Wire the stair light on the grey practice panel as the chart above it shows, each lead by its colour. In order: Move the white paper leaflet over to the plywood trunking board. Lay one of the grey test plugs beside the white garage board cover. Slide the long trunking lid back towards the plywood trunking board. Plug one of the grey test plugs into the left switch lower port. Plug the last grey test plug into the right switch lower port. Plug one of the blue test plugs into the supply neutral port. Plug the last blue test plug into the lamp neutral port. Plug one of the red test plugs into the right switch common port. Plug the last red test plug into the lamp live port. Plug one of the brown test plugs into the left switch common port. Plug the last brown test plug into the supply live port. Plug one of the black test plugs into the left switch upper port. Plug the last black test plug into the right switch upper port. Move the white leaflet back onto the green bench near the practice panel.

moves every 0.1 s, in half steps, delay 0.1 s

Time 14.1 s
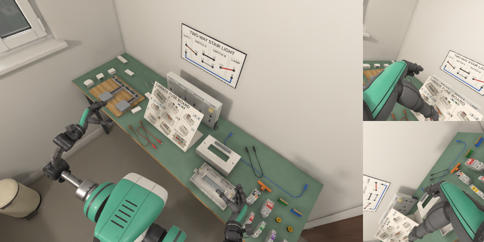C554 R557704308467509594588539527096t515488623i521606624m504606625r487607622l472604602e562768225 L417681392584535542533530410096t515512623i521394624m504394625r487393622l472396602e340746349

hold
R499496498 L499496498
R497486497e498488499 L497486497e496488495
R496474495502500499500e497478497 L496474493502500499500e494474491
R496462493e495468495 L495462491e491464488
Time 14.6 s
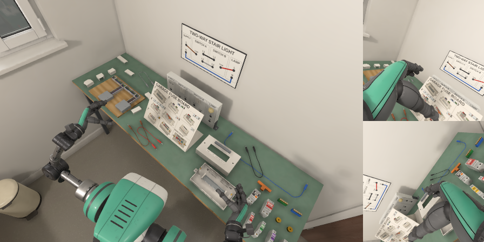C554 R556701308467508594588538528096t515488623i521606624m504606625r487607622l472604602e562765224 L417678392584535543533530411096t515512623i521394624m504394625r487393622l472396602e339743348

R496458495e494460493 L496458495e490456486
R499448498e492448488 L498450499e488444480
R500446500500500500500e490444486 L499446498e487440476
R499452498e491450488 L499452498e488446480
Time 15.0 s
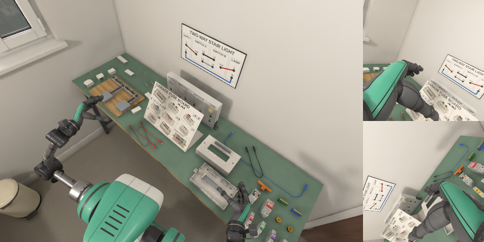C554 R556690307467508594588538528096t515488623i521606624m504606625r487607622l472604602e560754222 L416668390584534543533531411096t515512623i521394624m504394625r487393622l472396602e337731344

R499458498e492458492 L500458500e490454486
R500460500e492460494 L501460502e491456488
R501458502e492458492 L501460502e490452486
R500458500e492456492 L500458500e489452484
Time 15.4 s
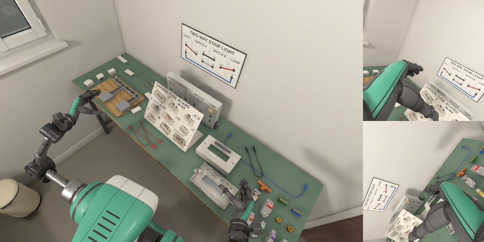C554 R556682307467508594588538528096t515488623i521606624m504606625r487607622l472604602e559747220 L416660390584534543533530411096t515512623i521394624m504394625r487393622l472396602e335723341

R500460500e492458492 L499458498502500499500e490454486
R500460500e492458492 L500460500e490452486
R501454502e491450490 L501454502e491444482
R501456502e494454491 L501456502e491446484
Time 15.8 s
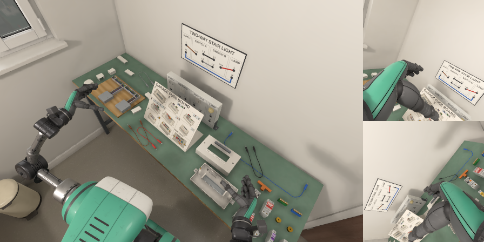C554 R556673307467508594588538528096t515488623i521606624m504606625r487607622l472604602e557738218 L416650390584534543533531411096t515512623i521394624m504394625r487393622l472396602e333712338

R500458500e494456491 L501460502e492448486
R501460502e494456491 L501460502e492448486
R502458501e494456491 L502458501e492446486
R502458499e494454491 L501458502e492446486
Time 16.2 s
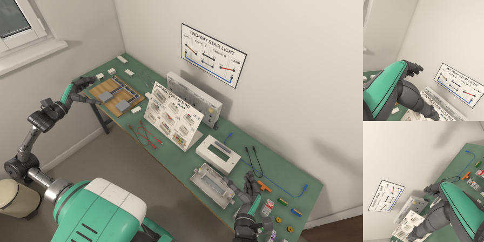C554 R556663307467508594588538528096t515488623i521606624m504606625r487607622l472604602e555725216 L416640391584534543533531411096t515512623i521394624m504394625r487393622l472396602e331698334

R500458500e494454491 L501458502498500501500e494444485
R501460502e494456493 L501460502e494446485
R501460504e495456495 L502460501e494448485
R503460503e495456495 L502460501e494448485
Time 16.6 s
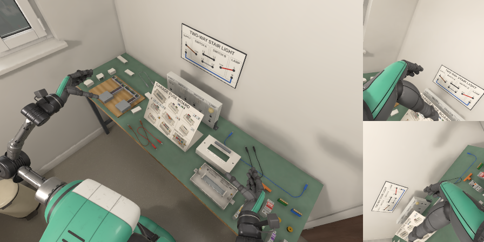C554 R556655307467508594588538528096t515488623i521606624m504606625r487607622l472604602e554718215 L416632391584535542533530410096t515512623i521394624m504394625r487393622l472396602e329689331

R502462501e495460497 L501464504e495452489
R501470502498500501500e496468501 L501468502e494460493
R501478502e497478505 L501478504e495470497
Re499488504 L503488503e498482499
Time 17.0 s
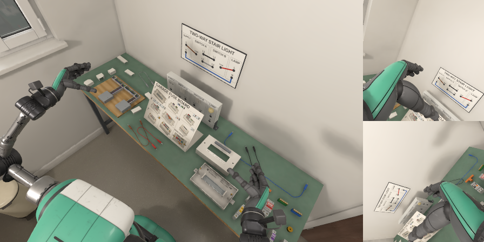C554 R556647308467509594588538527096t515488623i521606624m504606625r487607622l472604602e553708215 L417625391584535542533530410096t515512623i521394624m504394625r487393622l472396602e328677329

R501498504 L503498503e500494500
Le499500498
hold
hold
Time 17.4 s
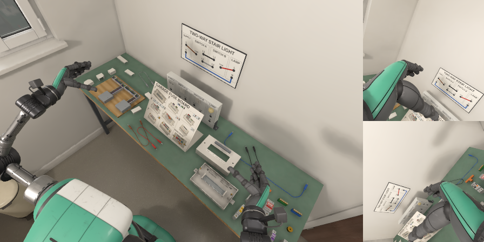C554 R557648308467509594588539527096t515488623i521606624m504606625r487607622l472604602e553708215 L417625392584535542533530410096t515512623i521394624m504394625r487393622l472396602e328677329

R499496496
L498498499 B501501499
B506505497
B513510493
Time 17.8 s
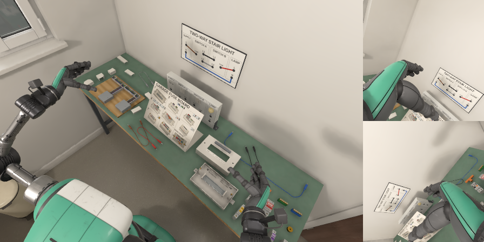C554 R557647308467509594588539527096t515488623i521606624m504606625r487607622l472604602e553708216 L417624392584534542533530410096t515512623i521394624m504394625r487393622l472396602e328677330

L500502508498500501500 B521516489
L500504515 B528521486
B533526483
B538529480
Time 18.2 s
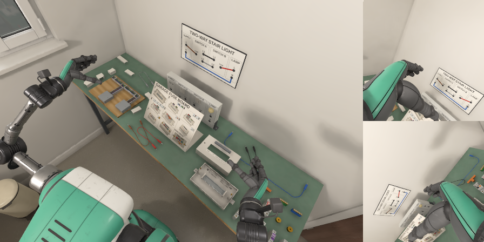C554 R557647315470509595589539524096t515488623i521606624m504606625r487607622l472604602e551708222 L421624404585535539530530409096t515512623i521394624m504394625r487393622l472396602e329676342

B541532478
B544533477
B544534477
B544533477
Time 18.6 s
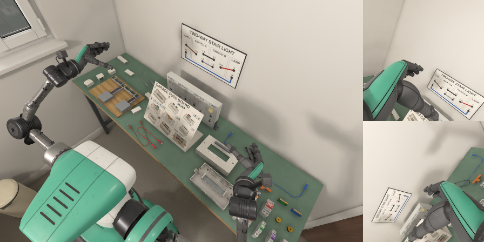C554 R559647332477509597591539517096t515488623i521606624m504606625r487607622l472604602e545708240 L430625431588535533523530407096t515512623i521394624m504394625r487393622l472396602e334676378

B542532478
B539530479
B535527482
B529522484
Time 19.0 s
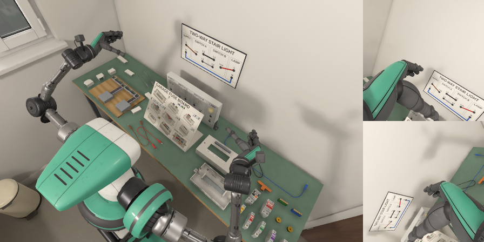C554 R562647346483509598591539512096t515488623i521606624m504606625r487607622l472604602e542708254 L439625453590535527517529406096t515512623i521394624m504394625r487393622l472396602e340676405

B523517488
B516512491
B509507496
hold
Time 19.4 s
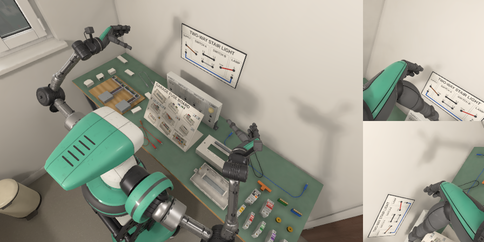C554 R563647352486509599592539509096t515488623i521606624m504606625r487607622l472604602e541708261 L443625462590535524514529405096t515512623i521394624m504394625r487393622l472396602e343676417

hold
hold
hold
hold
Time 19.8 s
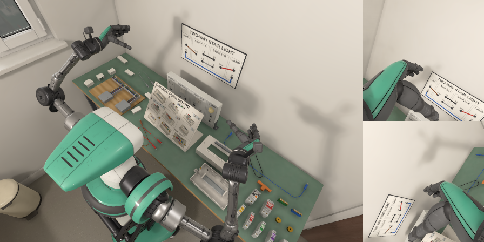C554 R563647351486509599592539509096t515488623i521606624m504606625r487607622l472604602e541708261 L443624461590535525514530406096t515512623i521394624m504394625r487393622l472396602e343676417

hold
hold
hold
hold
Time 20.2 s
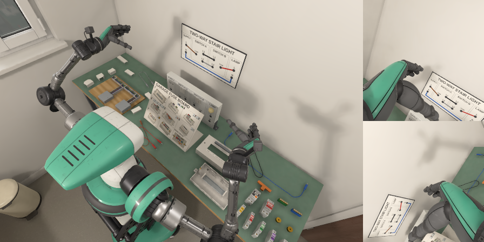C554 R563647351486509599592539509096t515488623i521606624m504606625r487607622l472604602e541708261 L443625461590535525514530406096t515512623i521394624m504394625r487393622l472396602e343676417

hold
hold
Li501500500r500508501l500501501
Li502500500m501500500r500538496l502520507
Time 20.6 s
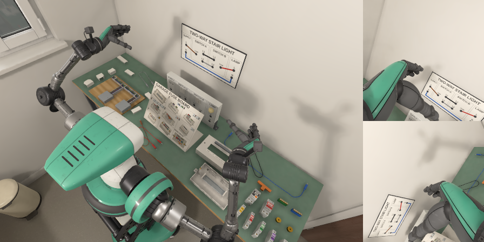C554 R563647351486509599592539509096t515488623i521606624m504606625r487607622l472604602e541708261 L443625461590535525514530406096t515512623i521394624m504394625r487395622l472396602e343676417

Lm502500500r502562471l505552498
Li502500500r503552451l507561471
Lr503524452l505539452
Lr501504474l502512465
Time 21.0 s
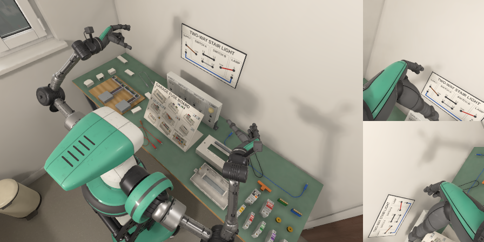C554 R563647351486509599592539509096t515488623i521606624m504606625r487607622l472604602e541708261 L443625461590535525514530406096t515512623i524395624m506394625r490460575l479462577e343676417

Ll500499484
hold
L497508511496500501500t500495501i500509501m500506500r500500499l500499497
L489520530490500501500t500489501i500514501m500511500
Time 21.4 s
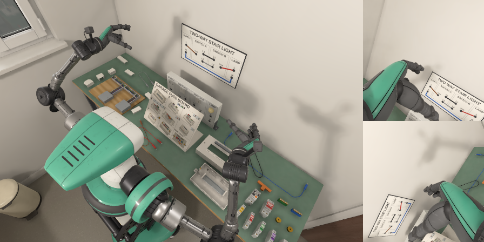C554 R563647351486509599592539509096t515488623i521606624m504606625r487607622l472604602e541708261 L443625462590536524514529405096t515511623i524398625m506395625r490460567l478461561e343676417

L483538550484502500500t500489501i500513500m500512500
L483554567477504500500t500487500i500511500m500512500
L489570573471506502500t500488500i500512500m500512500
L499582573470508504500t500488500i500512500m500512500
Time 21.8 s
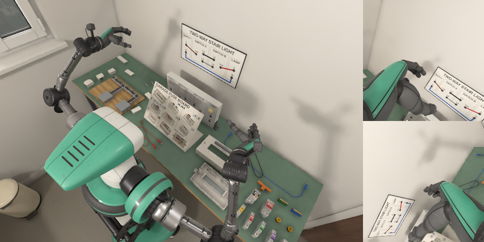C554 R563647351486509599592539509096t515488623i521606624m504606625r487607622l472604602e541708261 L440636475591539516511513402066t515495624i524415625m506412625r490460566l478461560e346686423

L513588563472512503500t500488500i500510500m500512500
L525590553472514505500t500490500i500505500m500506500
L539590543474518509500t500497500i500503500m500505500
L548588532476520511500t500497500m500504500
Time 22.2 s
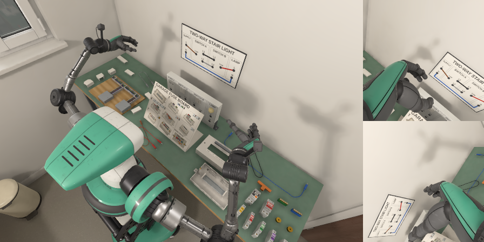C554 R563647352486509599592539509096t515488623i521606624m504606625r487607622l472604602e541708261 L445656486589545497500493400044t515483624i524425625m506423625r490460566l478461560e347687424

L555586520478522510500i500503500m500502500
L565582511480524512500t501487498i499507499m500506498r500499498l501500498
L573580503483526513500t500498500i500501500m500502500r500499500l501500500
L579576493485528512500t500502500i500497500m501499500r500500501
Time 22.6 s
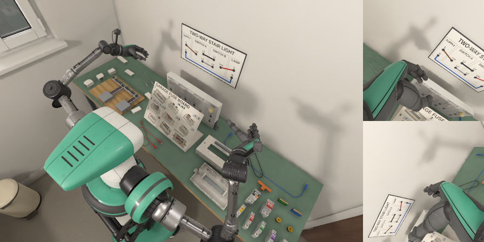C554 R563647351486509599592539509096t515488623i521606624m504606625r487607622l472604602e541708261 L457674488583550474484477404032t516475624i523430625m506428624r490459565l479461559e352672424

L582570482487530514500
L584566473490532515500
L584562465492532517500
L582560459495532518500
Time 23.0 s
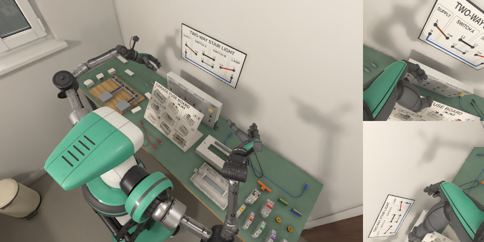C554 R563647351486509599592539509096t515488623i521606624m504606625r487607622l472604602e541708261 L472688483571554455468467411040t515481624i524426625m507425625r490460566l479461560e362666429

L581556455497532519500
L580554451499534521500e585492524
L575552448502534522500e585504524
L570550446504536524500e584510521
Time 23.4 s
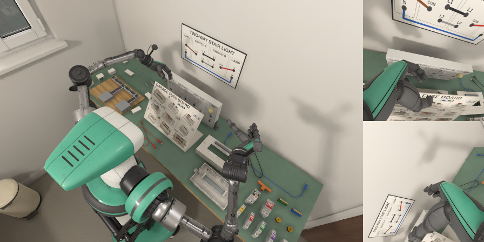C554 R563647351486509599592539509096t515488623i521606624m504606625r487607622l472604602e541708261 L490701472545564437452458423040t515481624i524425625m507425625r490460566l479461560e385663436

L564546445507536527500e587510514
L558542447510536528500e591508506
L548538454514534529500e588500497
L536528463516530529500e577504494
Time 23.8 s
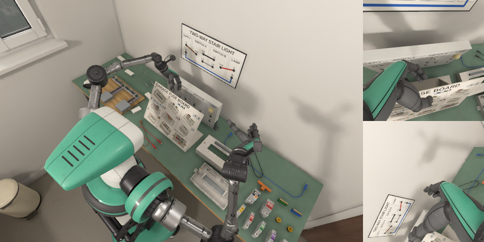C554 R563647351486509599592539509096t515488623i521606624m504606625r487607622l472604602e541708261 L501711461513574434442452434040t515481624i524425625m507425625r490460566l479461560e404664437

L524518473516524527500e560522500
L514512484513518519500e540540510
L505504495509510512500e522542513
hold
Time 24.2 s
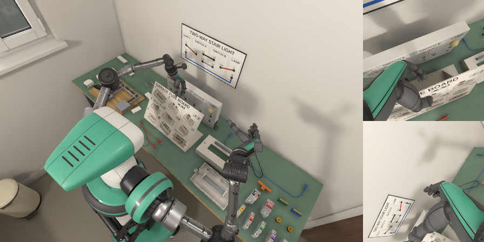C554 R563647351486509599592539509096t515488623i521606624m504606625r487607622l472604602e541708261 L504714457493581441440450438040t515481624i524425625m507425625r490460566l479461560e413668438

hold
hold
hold
hold
L503506503t500498500i500502500m500502500e503512503
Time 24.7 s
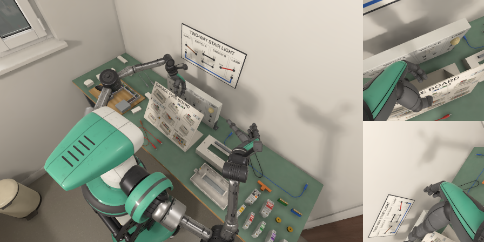C554 R563647351486509599592539509096t515488623i521606624m504606625r487607622l472604602e541708261 L504714457492581442440449438040t515481624i524425625m507425625r490460566l479461560e414671439

L502514506500502500500t500497500i500501500m500501500r500500499e504524507
L493528498t500490498i500504499m499504499r500500498l500500498e491512506
L486538487t500499500i500501500m499500500r499500500l500501500e474500505
L485536483t500494499i500504499m500504499r500500499l500500499e474498505
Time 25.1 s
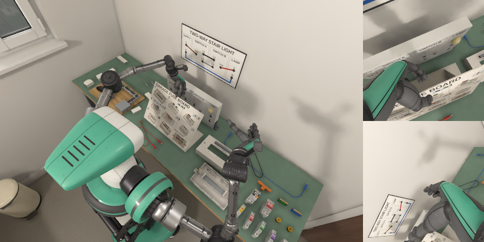C554 R563647351486509599592539509096t515488623i521606624m504606625r487607622l472604602e541708261 L503719457491581442440449438032t515475623i524428625m506428624r490460565l479461559e412674440

L488524487t500504501i500500501m500500501r500500501l500500501e484494502
L494512493t500498500i500501500m500501500l500499500e490498501
Lt500504501i500498501m500499501l500500501e498500501
Li500499500
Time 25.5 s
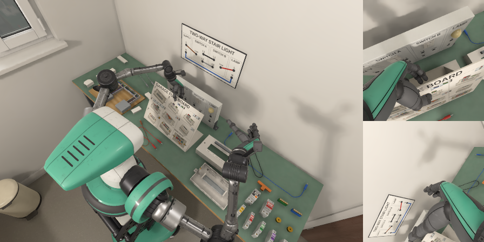C554 R563647351486509599592539509096t515488623i521606624m504606625r487607622l472604602e541708261 L501724454491581442440449438031t515475624i524429625m506429625r490460566l479460559e409674440

L500498500t500499500i500502500m500502500
Lt500496500i500505500m500505500
Lm500505500
Lt500496500i500505500m500505500
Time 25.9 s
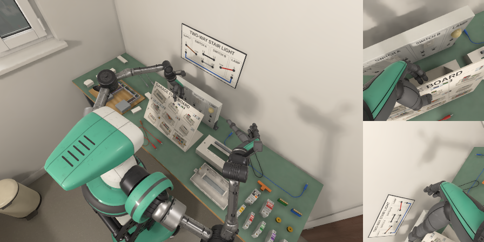C554 R563647351486509599592539509096t515488623i521606624m504606625r487607622l472604602e541708261 L501724455491581442440449438027t515474624i524432625m506432625r490460566l479461560e409673440

Lt500497500i500505500m500505500
Lt500497500i500505500m500505500
Lt500497500i500505500m500505500
Lt499496500i500505500m500505500
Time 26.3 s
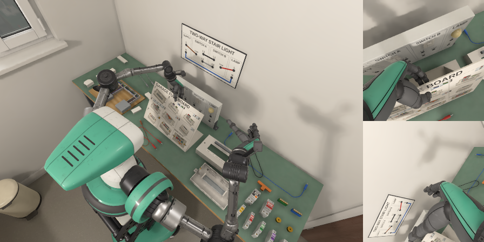C554 R563647351486509599592539509096t515488623i521606624m504606625r487607622l472604602e541708261 L501724455491581442440449438018t516470624i524438625m506438625r490460566l479461560e409673440

Li500505500m500505500
Lt500496500i500505500m500505500
Lt500496500i500506500m500505500
Lt500496500i500506500m500505500
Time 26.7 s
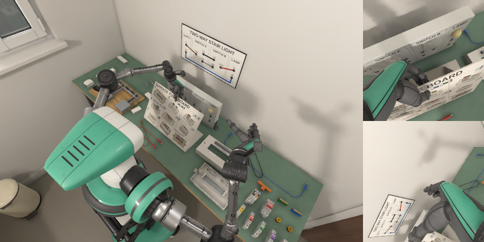C554 R563647351486509599592539509096t515488623i521606624m504606625r487607622l472604602e541708261 L501724455491581442440449438007t515466624i524444626m506444625r490460566l479461560e409673440

Lt500496500m500502500
Lt500496500i500500499m500499499
Lt500497499i499504499m500502499
Lt501491496i498508497m500507497r500500498l500500498
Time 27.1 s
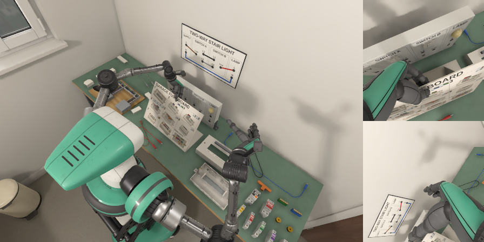C554 R563647351486509599592539509096t515488623i521606624m504606625r487607622l472604602e541708261 L501724455491581442440449438001t515462625i524446626m506446625r490460566l479461560e409673440

Lt502484493i497512495m499511495r500500497l501500497
Lt502482492i497511495r500500497
Lt502481493m499508496r500500497l501499497
Lr500500497
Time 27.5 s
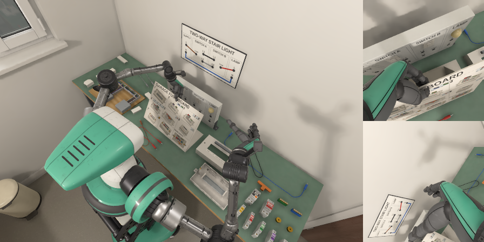C554 R563647351486509599592539509096t515488623i521606624m504606625r487607622l472604602e541708261 L501724455491581442440449438000t515462624i524449625m506449625r490460563l479461557e409673440

Lr500500497l500500498
Lr500500497l500500498
hold
Lr500499497l500499498
